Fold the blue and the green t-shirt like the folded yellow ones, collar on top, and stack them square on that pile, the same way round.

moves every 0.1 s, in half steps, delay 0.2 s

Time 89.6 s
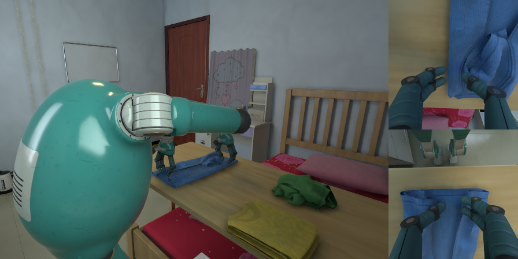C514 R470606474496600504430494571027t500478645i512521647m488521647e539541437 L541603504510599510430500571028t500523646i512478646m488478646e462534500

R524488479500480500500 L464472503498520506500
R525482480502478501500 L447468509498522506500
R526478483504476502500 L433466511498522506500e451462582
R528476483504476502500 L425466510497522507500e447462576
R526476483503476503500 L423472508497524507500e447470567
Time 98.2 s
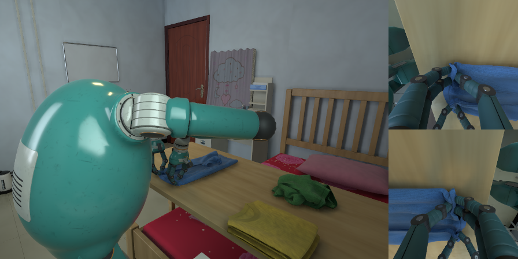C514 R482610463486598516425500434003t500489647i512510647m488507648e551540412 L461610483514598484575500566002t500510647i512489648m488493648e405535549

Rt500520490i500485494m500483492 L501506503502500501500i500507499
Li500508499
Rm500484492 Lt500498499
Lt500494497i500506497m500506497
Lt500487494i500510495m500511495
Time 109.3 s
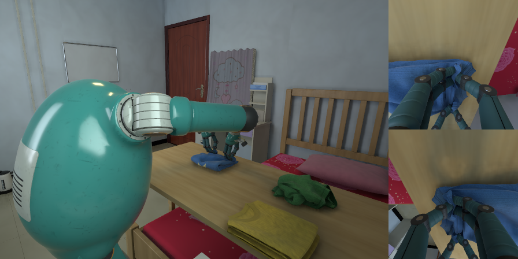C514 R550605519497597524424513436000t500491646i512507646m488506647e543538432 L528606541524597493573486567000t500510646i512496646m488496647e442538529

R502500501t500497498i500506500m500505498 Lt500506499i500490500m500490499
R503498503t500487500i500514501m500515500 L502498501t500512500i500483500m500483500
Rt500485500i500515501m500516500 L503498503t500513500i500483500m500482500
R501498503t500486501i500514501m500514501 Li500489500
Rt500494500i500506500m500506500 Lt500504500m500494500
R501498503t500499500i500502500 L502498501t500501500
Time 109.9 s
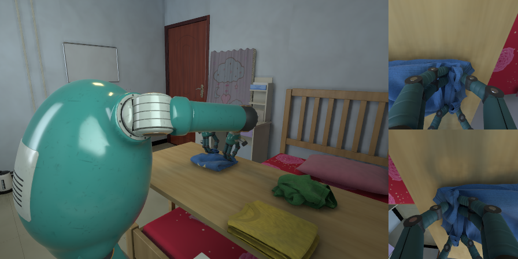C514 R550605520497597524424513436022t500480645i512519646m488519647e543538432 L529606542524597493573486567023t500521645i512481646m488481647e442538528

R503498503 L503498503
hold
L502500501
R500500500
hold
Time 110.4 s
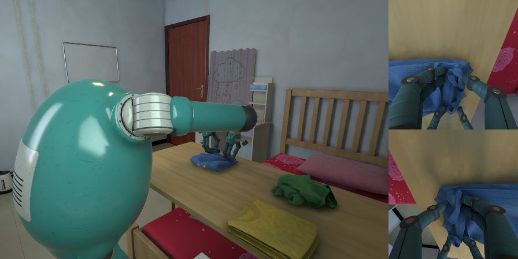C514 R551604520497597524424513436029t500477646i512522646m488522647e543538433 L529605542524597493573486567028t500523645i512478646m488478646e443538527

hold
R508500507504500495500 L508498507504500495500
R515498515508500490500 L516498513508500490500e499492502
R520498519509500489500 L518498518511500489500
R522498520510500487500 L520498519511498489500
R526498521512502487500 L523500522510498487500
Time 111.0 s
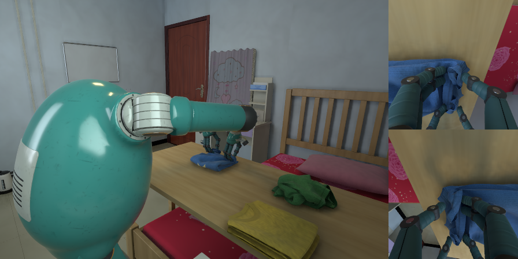C514 R552604522500596527425518437029t500477646i512522646m488522647e543538433 L531605544527596496573482566028t500523645i512478646m488478646e443537527

R529496525512502486500 L528498527512498486500
R532496528512502486500 L532496528512498486500
R532494528512502486500e494496509 L530494527512498486500
R524484516511502489500e502488501 L520482521509498489500
R513468505507500494500 L508470512505500493500
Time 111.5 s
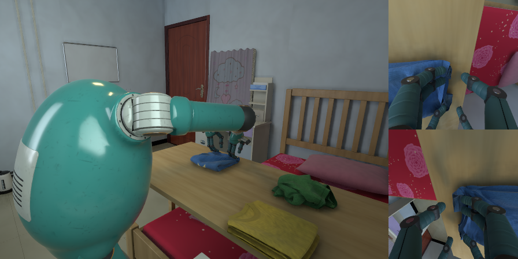C514 R560603529512592537427534441029t500477646i512522646m488522647e542538434 L538604551539592507569466564028t500523645i512478646m488478646e445538526

R510458497 L499458508
R507456492497500501500 L493454508499500502500
R500462485496500505500 L484460502496500505500
R494470478494500509500 L476468496493500506500
R484476470493500508500 L465474486493502508500
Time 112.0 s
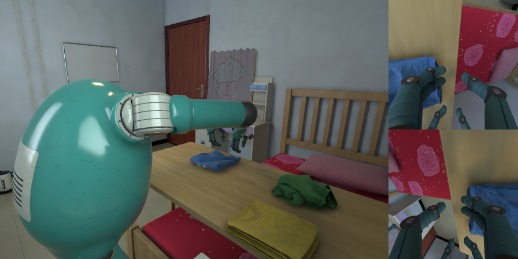C514 R564594530517590541428540443029t500477646i512522646m488522647e543533433 L540595555543590511567460563028t500523645i512478646m488478646e443534528

R475476462493498508500 L457474478493502508500
R468480452492498510500 L449476473494500510500e457470536
R463482448492498510500 L444480468494500510500e454468533
R459484447493500508500 L442484463492502510500
R457486446493500508500 L440484462491502507500
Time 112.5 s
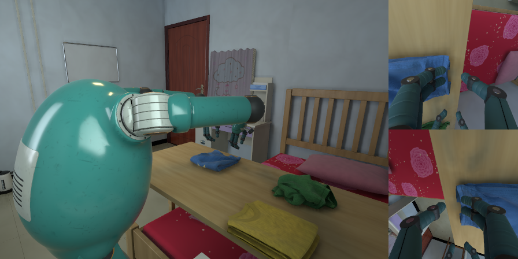C514 R559588521510593536426531440029t500477646i512522646m488522647e547529426 L530588550537593505569469565028t500523645i512478646m488478646e434527536

R455494447492498510500e513484462 L442490461492502510500
R458494450492498510500 L445492465492502510500
R462494454492498510500 L451496467493502508500
R464498457492500510500 L456500469493500508500
R466500460493500508500 L460500471492500510500e480490507
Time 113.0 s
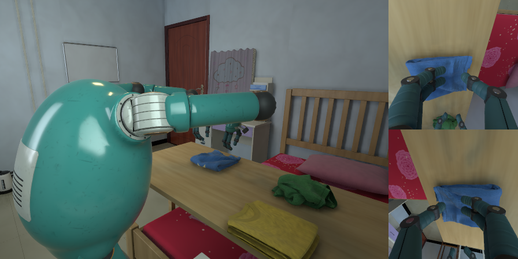C514 R548585507503595530425522437029t500477646i512522646m488522647e551524414 L515584541530595499572478566028t500523645i512478646m488478646e422522543

R467502465494498509500 L464502472492502510500e483490506
R469504466494498509500 L467504476494502509500
R469508466493498508500 L467508476494502509500
R472506469493500508500 L469504476493500506500
R471508471494500509500 L470508477493500506500
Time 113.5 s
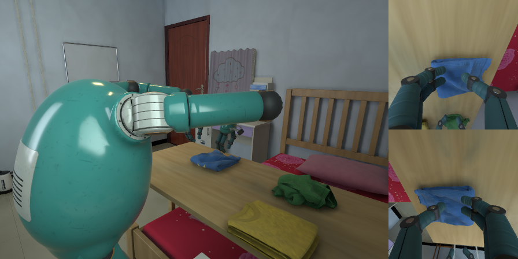C514 R538585495495597523425512435029t500477646i512522646m488522647e553523408 L503585532522597492574489566028t500523645i512478646m488478646e415521545

R473508472495498507500 L474510479495502507500
R476508473496498505500 L476508479495502507500
R478508476496500505500e502496490 L478508480495500507500
R479508478496500505500e501496492 L481510484496500505500
R486506488497500503500 L487506490
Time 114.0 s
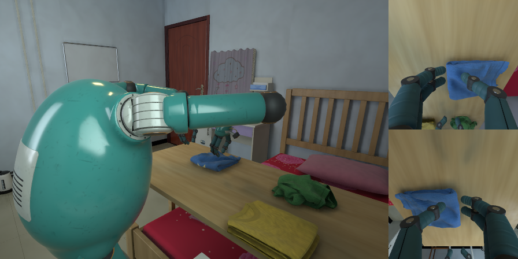C514 R531586487489598518425504434029t500477646i512522646m488522647e554524404 L495586526517598487575496566028t500523645i512478646m488478646e412521547

hold
hold
hold
R498504506503498499500t500496500i500504500m500504500 L506506496501500498500t500504500i500496500m500496500
R495508511507498494500 L510510491505498493500
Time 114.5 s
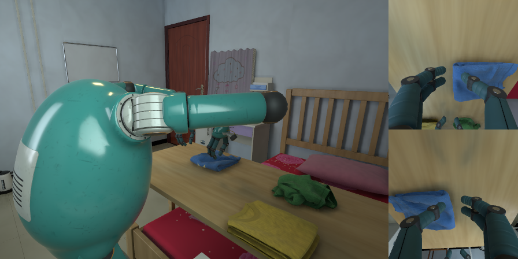C514 R527588484487598516425501434029t500477646i512522646m488522647e554524402 L492588523514598485575499566028t500523645i512478646m488478646e410522547

R494512515508500490500 L512514487508496490500
R494512515508500490500 L513514488508496490500
R491514516510498491500 L517516485509496489500e508498497
R490516520511498489500 L518516483509494489500
R490516520512498487500 L518516483511494489500
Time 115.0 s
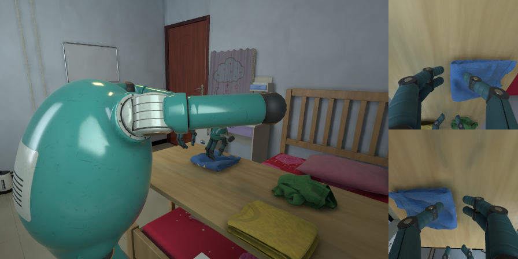C514 R526590487492597521425509434036t500473646i512526646m488526647e554525404 L495591521520598490574492567036t500527645i512474646m488474647e411523547

R492516519512498487500 L517518485512496487500
R492514519511498489500 L516516487510496487500
R491514518508498490500 L514516486508496490500
R492512514508498490500 L512514487507496492500
R495510511507500492500 L511512489507496492500
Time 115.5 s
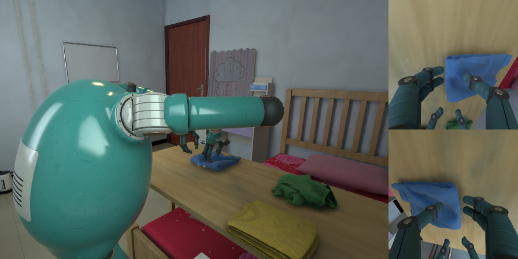C514 R524594492502595531428523434036t500473646i512526646m488526647e553528407 L500595517531595501569477569036t500527645i512474646m488474647e414524546

R497506507 L507506494
hold
hold
hold
R502506501 L502506501
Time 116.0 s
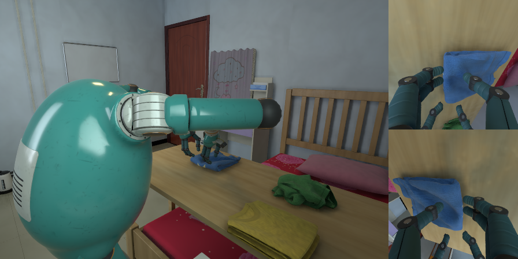C514 R523597495507593536430530435036t500473646i512526646m488526647e553529409 L502598515536593506566470569036t500527645i512474646m488474647e416525545

R504514502 L502514501
R503520503 L501520503
R505520504 L503520503
R505522504 L503522503501500498500
R505524504503500499500 L501524503
R505524504 L501524503
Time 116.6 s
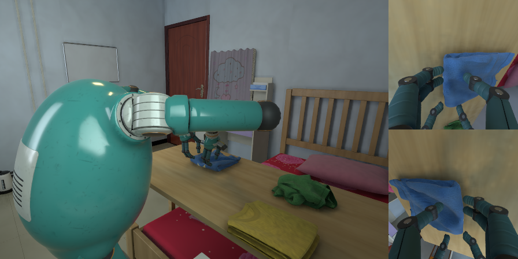C514 R524600496507593536430530435036t500473646i512526646m488526647e553532409 L503601516536593506566470569036t500527645i512474646m488474647e417528545

R505522504 L502522501
R503520503 L502520501
R503516503 L503516503
L501508503
R500502500
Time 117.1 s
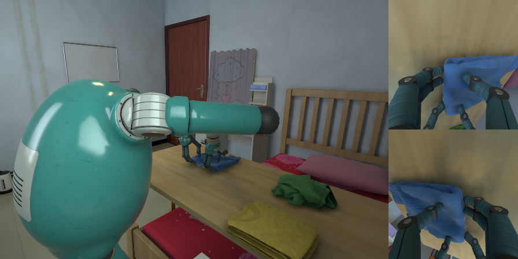C514 R525606497507593537430531436036t500473646i512526646m488526647e552535410 L503607516536593507565469569036t500527645i512474646m488474647e417532545

hold
R500500500
hold
R501502503 L502502501
L502504501
R499504502 L503506499
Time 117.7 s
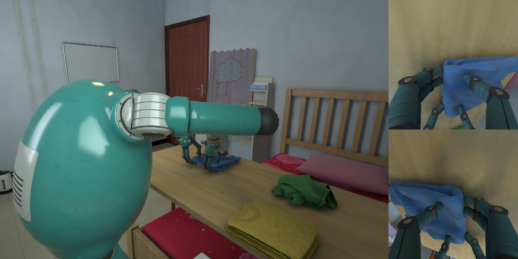C514 R525608497507593537430531436036t500473646i512526646m488526647e552536410 L503608516536593507565469569036t500527645i512474646m488474647e417532545

R499504502 L503506499
R500504500 L502506501
R502504501 L502506501i500499501
R501506503 L502506501
hold
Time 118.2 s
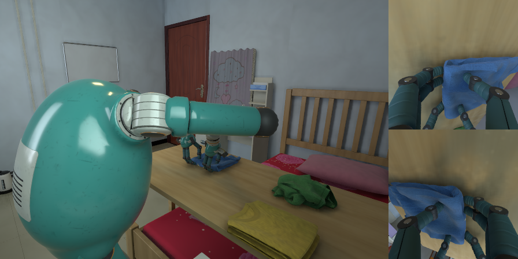C514 R525608497507593537430531436036t500473646i512526646m488526647e552536410 L504609516536593507565469569036t500527645i512475646m488474647e418533545

Ri500501501
Li500497502
hold
Ri500502502 Li500496502
Rt500504500i500498501m500496500 Lt500496500i500502501m500504500
R504504502t500505500i500497501m500495500 L503508503t500495500i500504501m500505500
R505506504t500505500i500496501m500495500
Rt500505500i500496501m500495500 L503506503t500495500i500504501m500505500
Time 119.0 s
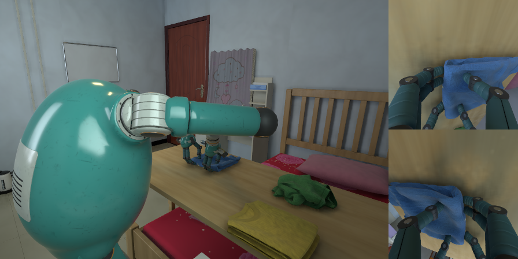C514 R525608498507593536430531436035t500473646i512524646m488526647e552537411 L504609516536593507565470569035t500527645i512476646m488474647e418533544

R506504502t500505500i500496501m500495500 L504506506t500495500i500503501m500505500
R506504502t500505500i500496501m500495500 Lt500495500i500504501m500505500
R506504502t500505500i500496500m500495500 L503504503t500495500i500504501m500505500
R505504504t500506500i500495500m500495500 L503506503t500495500i500504501m500505500
R505506504t500506500i500495500m500494500 L505506504t500495500i500504500m500505500
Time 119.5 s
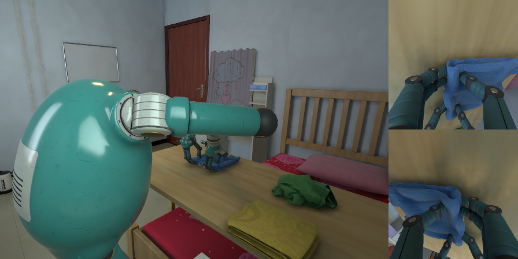C514 R526609498507593537430531436019t500481646i512517647m488518647e552537411 L504610517536593507565469569019t500519646i512484646m488482647e418533544

Rt500506500m500494500 Lt500494500i500505500m500505500
R504504502t500506499i500496500m500494499 L503506503t500494499i500505500m500505500
R506504502t500507499i500496500m500494499 L503506503t500493499m500506500
R505506504t500507499i500495500m500494499 L503508503t500493499i500505500m500506500
Rt500502499i500495500m500494500 L503506503t500498499i500505500m500507499
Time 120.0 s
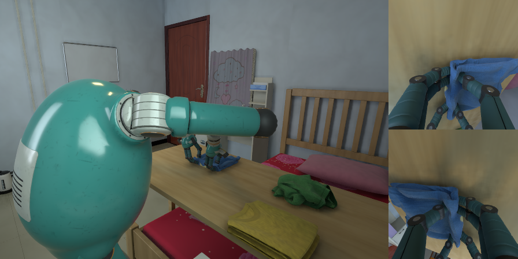C514 R526609499507593537430531436009t500486646i512512647m488512647e552537411 L505610518536593507565469569009t500515646i512489647m488487647e419534544

Ri500495500m500494500 Li500501500m500508499
Ri500499500m500493499 Lm500508499
Rm500492499 L501508503i500499500m500508499
Ri500501500m500492499 Li500501500m500506499
Rm500492499 L501506503t500487495i500507498m500509496
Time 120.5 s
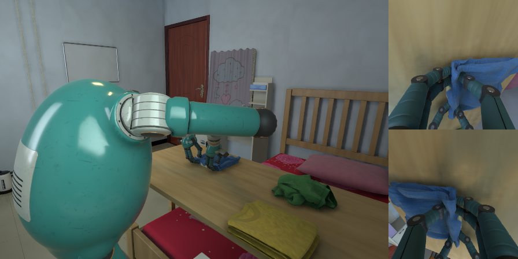C514 R527609499507593537430531436007t500485647i512509647m488509648e552537411 L506610518536593507565469569008t500517647i512491646m488492648e419534544

Rt500512495i500493497m500491495 Lt500479491i500513495m500515492
Rt500521490i500486494m500485491 Lt500473486i500518492m500520489
Rt500528485i500481491m500480488
Rt500526486
Rt500526487m500481490
hold
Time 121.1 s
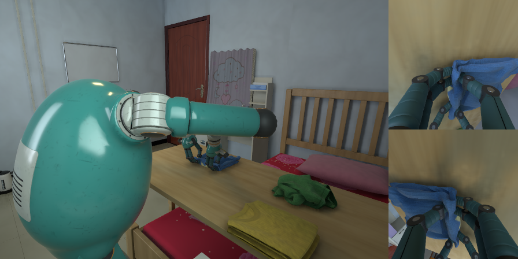C514 R527610499507593537430531436004t500486646i512507646m488506647e552538411 L506611518537593507565469569004t500515646i512493646m488495647e419534544

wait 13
R504492502 L501494503
R504480502 L500482504
R504470502t500523489i500485493m500482491 L502472505t500477489i500515493m500517491
R502466501t500517493i500489496m500487494 L501468503t500483493i500510496m500512494
R501466503498500499500t500513495i500492497m500490496 L502464501t500487495i500507497m500509496
R501466503 L502464501
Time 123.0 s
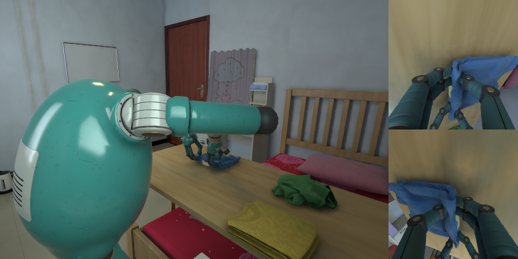C514 R528605499507593537430531436004t500486646i512507646m488506647e552535411 L506606519537593507565469569004t500515646i512493646m488495647e418532544

R502462501 L500462500
R500460500 L500460500
R500458500 L500458500
R501456498 L498456499502500501500
R499454497 L498454499503500499500
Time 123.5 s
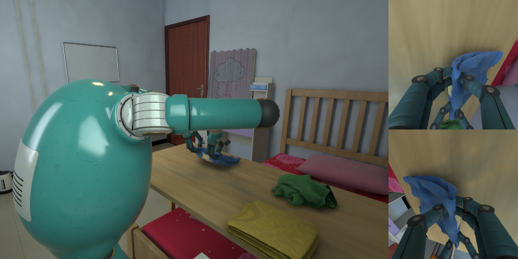C514 R528594500508593536430531435004t500486646i512508646m488507647e552530411 L506596519536593507565469569005t500515646i512492646m488495647e418526545

R499452497501500498500 L496452498
R497452497 L494452498
R497450497503500499500 L494452498501500498500
R496452494 L494452498
R496452494501500498500 L495450496
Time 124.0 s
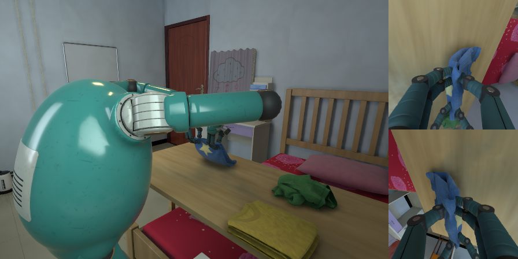C514 R527581499508593537430532436004t500486646i512508646m488507647e553523409 L505582518537592508565468569005t500515646i512492646m488495647e416519545

R496452494 L494450493503500499500e494466498
R494452493501500498500e498470495 L491452494e493466497
R492454493e496470494 L492454493e493472497
R492454493501502498500 L492454493501498498500
R491458490503502499500 L489460489502498496500
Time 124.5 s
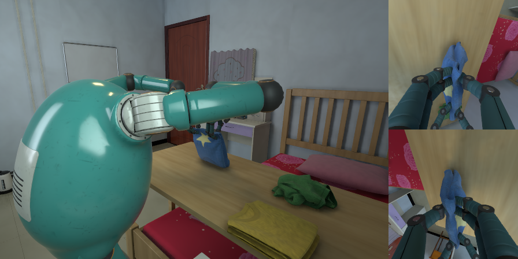C514 R526568497510592538431534436004t500486646i512508646m488507647e552516408 L503569517538592509565466568005t500515646i512492646m488495647e414511545

R487460488503500499500 L487460488503500497500
R485460485502500496500 L485460485
R483462484 L483460482501500498500
R483464482503500499500 L483464484
R483466482503500499500 L481466484503500499500
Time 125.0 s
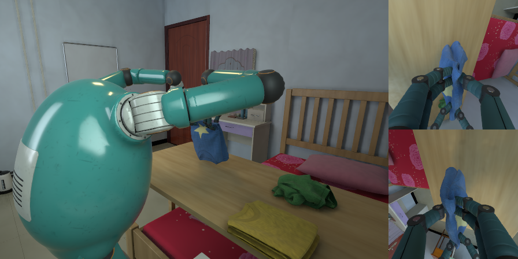C514 R522556494512591540431536437004t500486646i512508646m488507647e552510405 L500557513540591511564464568005t500515646i512492646m488495647e411505544

R482468482501500498500 L482468482503500499500
R483468484501500498500 L482470482503500499500
R483472484501500498500 L483472484501500498500
R483474484501502498500 L483474484501500498500
R483478484 L485476485
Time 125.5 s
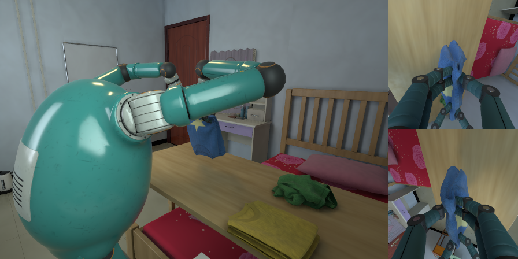C514 R517547489513590541432539438004t500486646i512508646m488507647e551505403 L495548509542590513563461567005t500515646i512492646m488495647e409500543

R486480486503500499500 L486480486501500498500e491480494
R493488491 L493488491
L497496497
hold
hold
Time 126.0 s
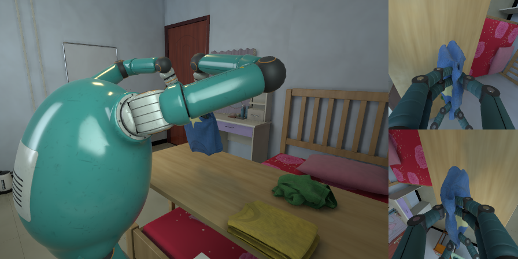C514 R514542485514589543432540439004t500486646i512508646m488507647e550502401 L492543505543589514562460567005t500515646i512493646m488495647e406495542

hold
hold
hold
hold
hold
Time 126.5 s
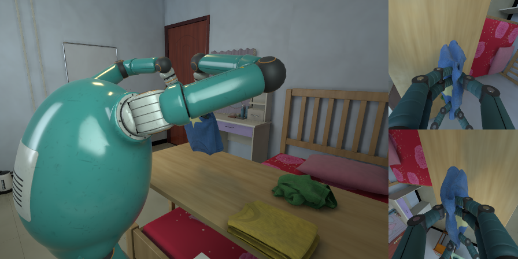C514 R514542486514589543432540439004t500486646i512508646m488507647e550502402 L492543505543589513562460567005t500515646i512493646m488495647e406495542

hold
hold
hold
hold
B499500498
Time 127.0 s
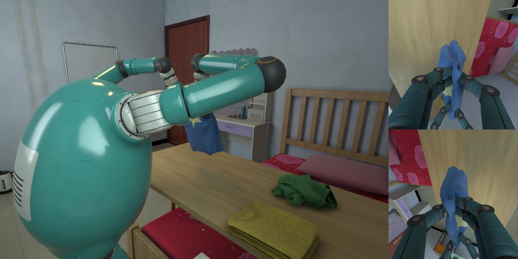C514 R514543486514589543432540439004t500486646i512508646m488507647e550502402 L492543505543589513562460567005t500515646i512493646m488495647e406495542

B496498486
B491495468
B486493452
B483492444
B483493445
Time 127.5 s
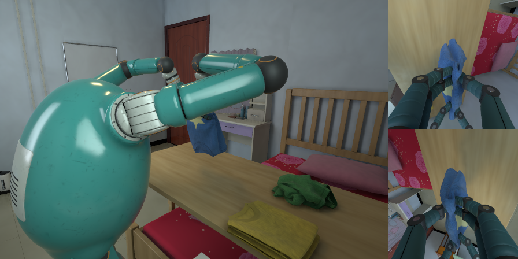C514 R517543477517589541428540443004t500486646i512508646m488507647e549502394 L496544498544589510567460563005t500515646i512493646m488495647e411495541

B486494453
B491496468
B497498487
B501499493
B502498486
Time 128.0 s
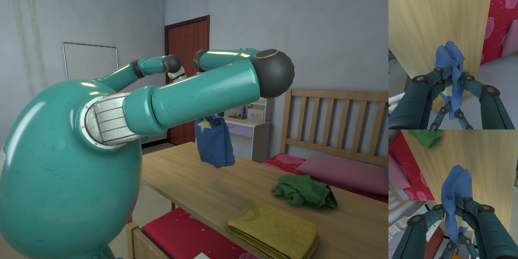C514 R522542452524589539420540456004t500486646i512508646m488507647e538502363 L505543476545589503576460551005t500515646i512492646m488495647e430495533

B502496473
B502494462
B503493452
B503491444
B504490436
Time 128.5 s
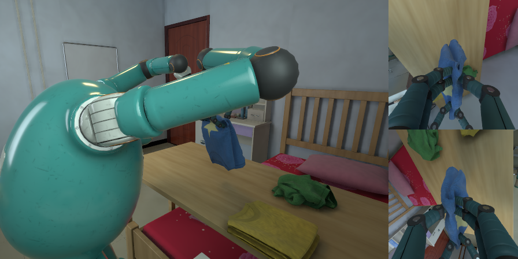C514 R528542442527589536416540464004t500486646i512508646m488507647e536502353 L513543467545589499581460544005t500515646i512492646m488495647e441495531

B504489430
B504489426
B504488424
B504488422
B504488422
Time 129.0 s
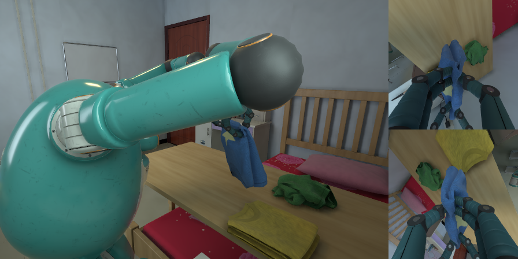C514 R537543409536589528409540487004t500486646i512508646m488507647e522502322 L529544438543589488589460522005t500515646i512492646m488495647e474495518

L500500500501500498500 B504489424
B504489428
B504490433
B503491439
B503492448
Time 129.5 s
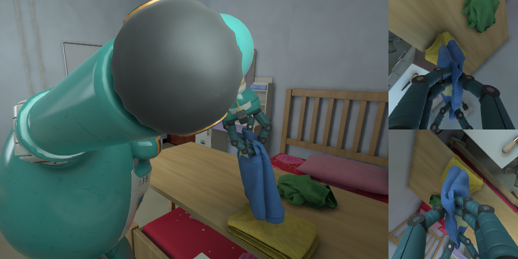C514 R536543371542589516409540513004t500486646i512508646m488507647e497502292 L537544401538589476591459495005t500515646i512492646m488495647e508495493

B503493456
B502495466
B501496477
B501498488
hold
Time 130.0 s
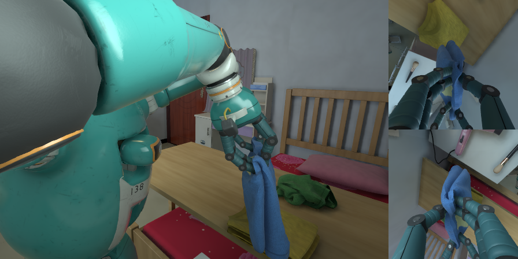C514 R531543350544589509413540528004t500486646i512508646m488507647e476502276 L537544379534589470589459480005t500515646i512492646m488495647e525495472

hold
hold
hold
hold
hold
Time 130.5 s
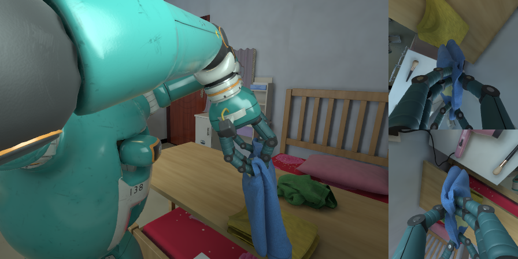C514 R530543348544589508413540529004t500486646i512508646m488507647e474502275 L536544377533589469589459479005t500515646i512492646m488495647e526495469

hold
hold
hold
hold
hold
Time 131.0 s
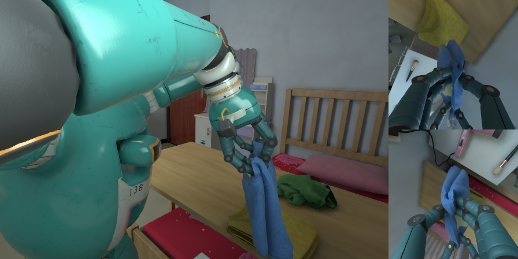C514 R530543348544589508413540529004t500486646i512508646m488507647e474502275 L536544377533589469589459479005t500515646i512492646m488495647e526495469

hold
hold
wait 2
R502500512501502503500 L504500510501504503500
R502502522502506505500 L510500519502506505500
R504502528502508505500 L514500525502508505500
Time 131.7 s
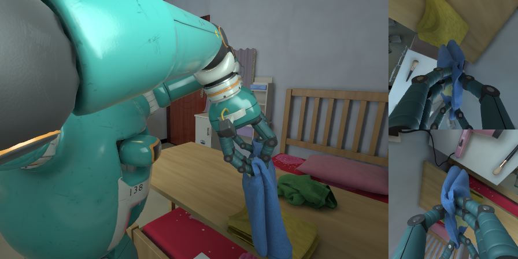C514 R530543348544589508413540529004t500486646i512508646m488507647e474502275 L536544377533589469589459479005t500515646i512492646m488495647e526495469

R505500530502508505500 L513502527502510505500
R504500532502508505500 L515502528502510505500
R502502531501508507500 L516502530504510506500
R503502534503510508500 L516502530503510508500
R505502536503510508500 L515502532503510508500
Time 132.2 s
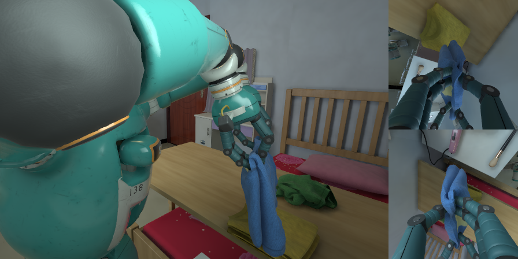C514 R531543356540591507414535537004t500486646i512508646m488507647e481501281 L540544384526591469589465470005t500515646i512492646m488495647e525498476

R505504536503510508500 L515502532505512509500
R503504536503512508500 L515502532505514509500
R503502536505512509500 L513502531505514509500
R502502538505512509500 L513504531505512509500
R500504537503512508500m500489495 L514504529505512509500
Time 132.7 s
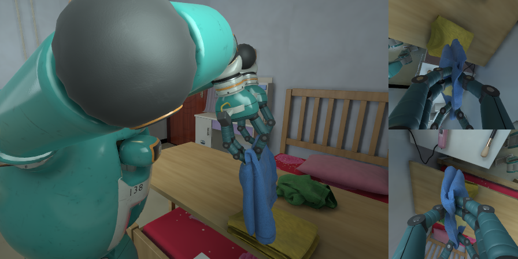C514 R531544366533594506415526546004t500486646i512508646m488507648e489500290 L544545393515594470587473458004t500515646i512492646m488494647e524501483

R501504535505510509500 L514504529505514509500
R502504533507510509500e515496528 L510504528505512509500e496500509
R502504533507510509500 L510504528507512509500
R500504532508508507500 L509504525509512510500
R500504532508508507500 L509506525509512510500
